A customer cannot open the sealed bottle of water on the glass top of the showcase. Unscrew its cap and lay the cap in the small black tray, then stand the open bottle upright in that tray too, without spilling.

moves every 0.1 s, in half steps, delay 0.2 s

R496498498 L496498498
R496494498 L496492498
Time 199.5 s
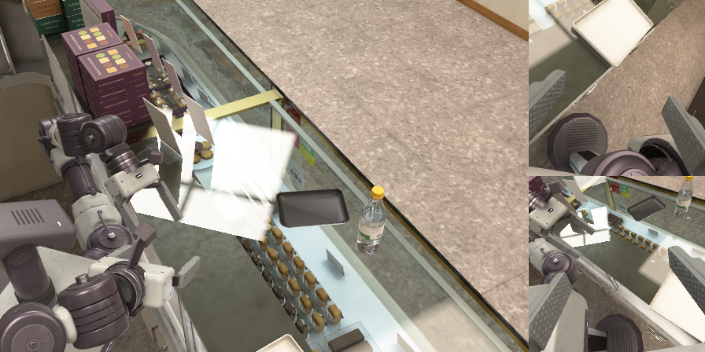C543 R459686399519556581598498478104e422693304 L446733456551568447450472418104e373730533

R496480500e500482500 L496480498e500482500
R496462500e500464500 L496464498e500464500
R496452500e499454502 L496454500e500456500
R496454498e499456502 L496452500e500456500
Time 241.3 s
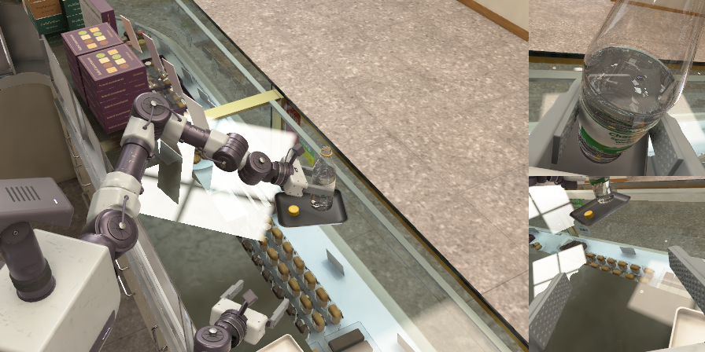C543 R499776446542537583589500455104e465754323 L547782543589542519521500402060e426725544

hold
L497494496
hold
hold
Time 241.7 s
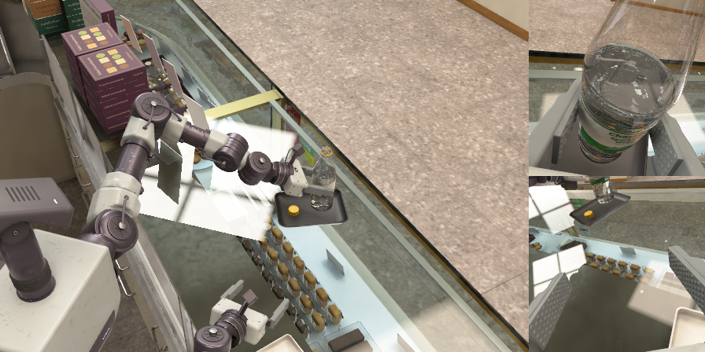C543 R500776446542537583589500455104e465754324 L547782543589542519521500402060e426725545

hold
L495496497
L494500499
L494504499
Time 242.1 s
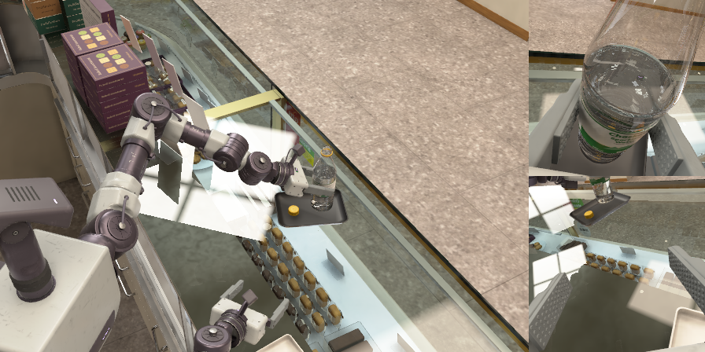C543 R500776446542537583589500455104e465754324 L547782543589542519521500402060e426725545

L496506498
L496506498
L495506497
L494504499
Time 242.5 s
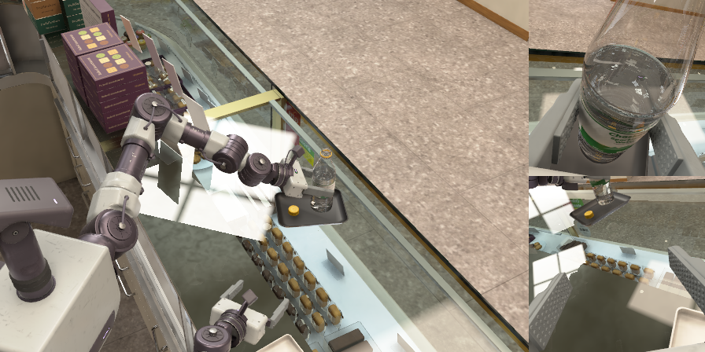C543 R500776446542537583589500455104e465754324 L547784543589542519521500402060e426725545

L495506497
L495506497
L496504498
L496502498
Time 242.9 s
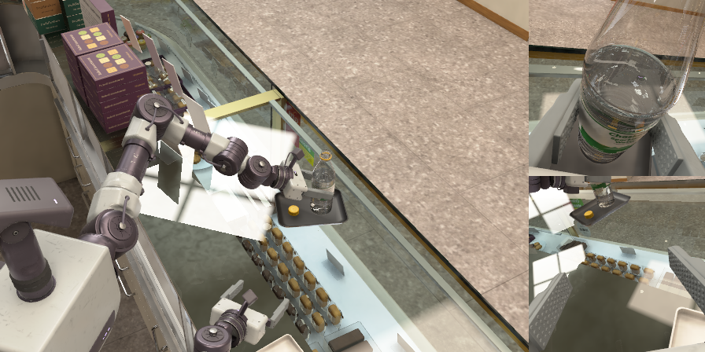C543 R500776446542537583589500455104e465754324 L547786543589542519521500402060e427726545

L496502498
L495502497
L495496497
L496496498
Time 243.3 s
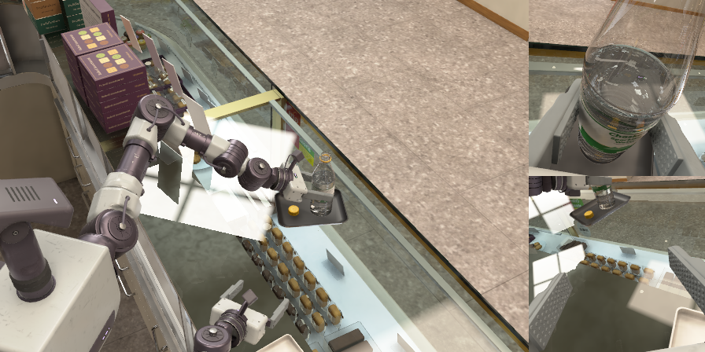C543 R499776446542537583589500455104e465754324 L547787543589542519521500402060e428726545

hold
hold
hold
hold
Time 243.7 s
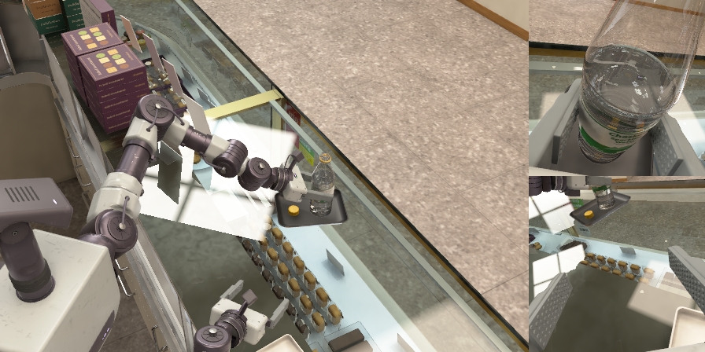C543 R499776446542537583589500455104e465754324 L546787543589542519521500402060e427726544

L496496498500500500540
L496496498500500500540
L496498498500500500540
L496498498501500498535
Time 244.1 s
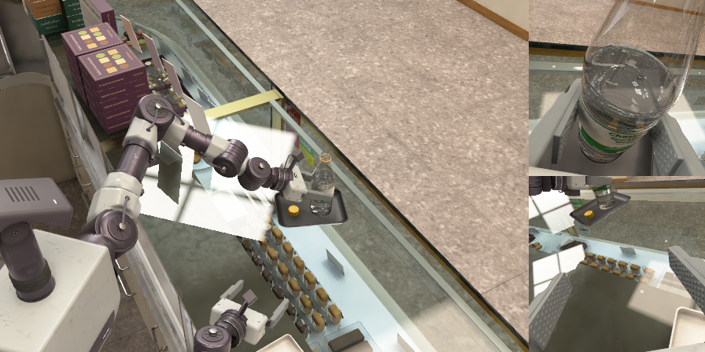C543 R500776446542537583589500455104e465754324 L547787543588543519521500402065e427726544

hold
hold
hold
hold
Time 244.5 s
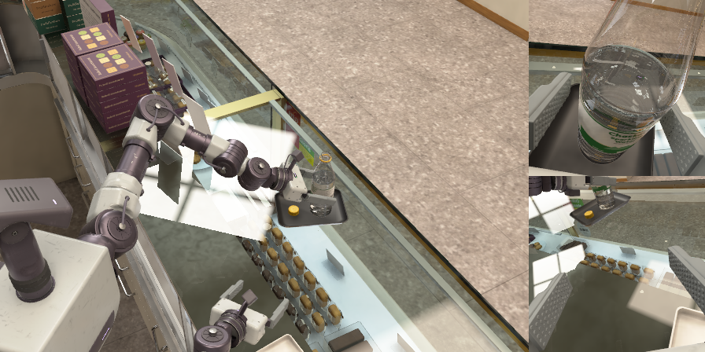C543 R499776446542537583589500455104e465754324 L546787543589542519521500402100e427726544

L488494496
L470486492
L450476488
L434470485
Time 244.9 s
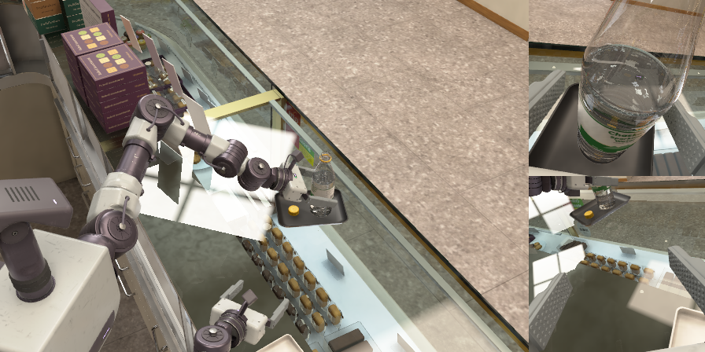C543 R500776446542537583589500455104e465754324 L545787543589542519521500402104e425724545

L424472482
L420474480
L422478481
L426484483
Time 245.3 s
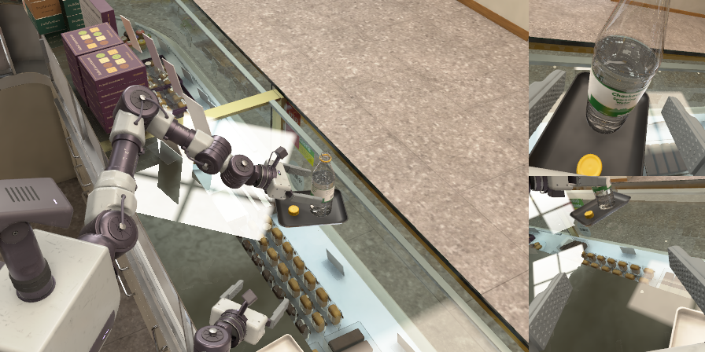C543 R499776446542537583589500455104e465754324 L531781540589542519521500402104e413715543

L434486485e447482489
L446488487
L464490491
hold
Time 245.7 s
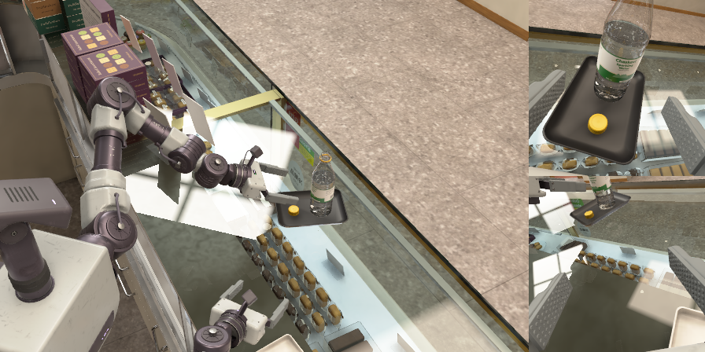C543 R499776446542537583589500455104e465754324 L516778537589542519521500402104e401710540

hold
L499500497
hold
hold
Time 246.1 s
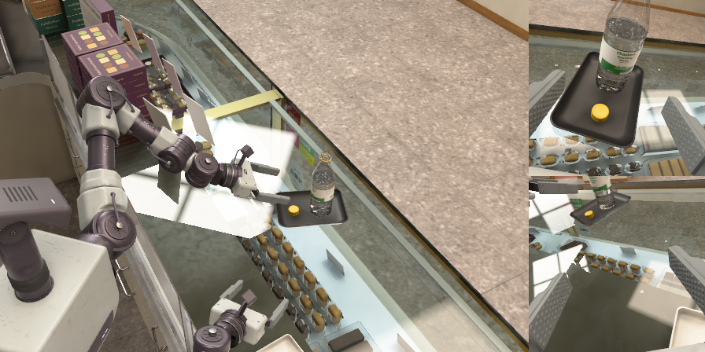C543 R499776446542537583589500455104e465754324 L513777536589542519521500402104e400709540

hold
hold
hold
hold
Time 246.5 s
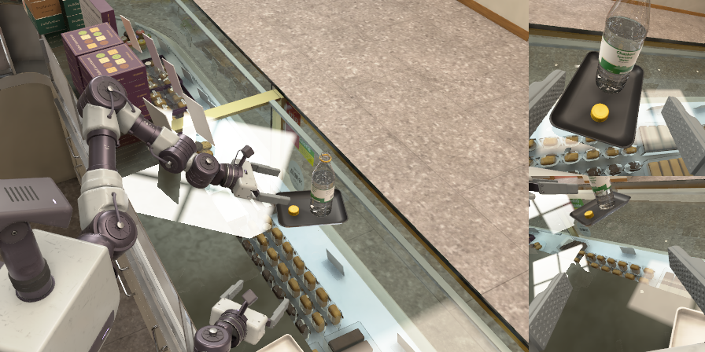C543 R499776446542537583589500455104e465754324 L513777536589542519521500402104e400709540

hold
hold
hold
hold
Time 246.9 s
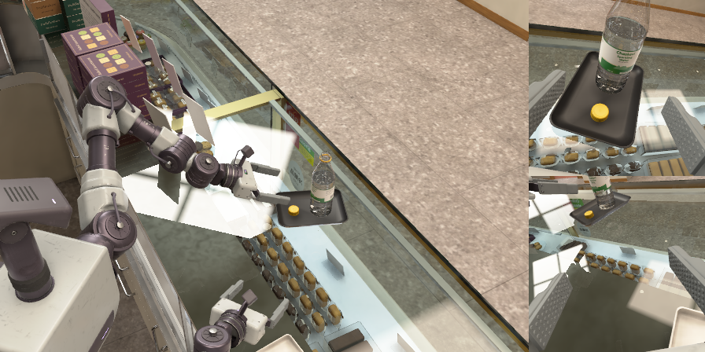C543 R500776446542537583589500455104e465754324 L513777536589542519521500402104e400709540

hold
hold
hold
hold
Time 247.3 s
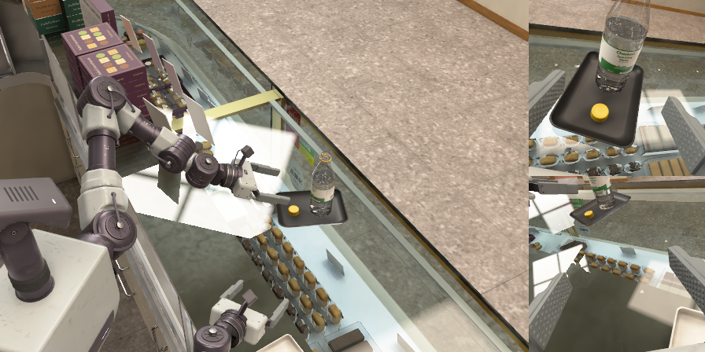C543 R499776446542537583589500455104e465754324 L513777536589542519521500402104e400709540

done
